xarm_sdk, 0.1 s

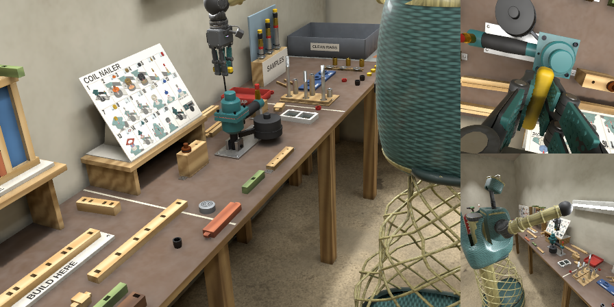R 748 -230 292, 0 0 -100, 25 97 0, 17. Base. Camera 13 1521 845, 35 -84 -42, -93 -35 -9
arm.set_servo_cartesian([748.4, -230.2, 291.9, 180.0, -0.3, 165.5])
arm.set_gripper_position(126)
base.move(0.0, 0.0, 0.0)

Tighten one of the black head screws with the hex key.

arm.set_servo_cartesian([748.1, -230.5, 291.6, 179.9, -0.3, 153.0])
arm.set_gripper_position(0)
